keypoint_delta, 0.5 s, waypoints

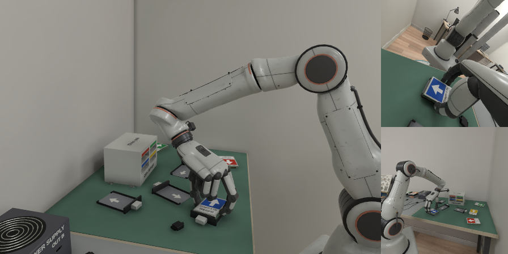R 84 421 692, 7 100 -6, 85 -9 -53, 65, tips 21 23 177, 34 109 178, 9 110 178, -14 61 79, -31 59 72. Base. Camera 1251, 2 27 96, 100 -6 0

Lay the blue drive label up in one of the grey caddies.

R509506495495495501470509516t501512498i500496499m500493499r500500500l501500500 B500500500
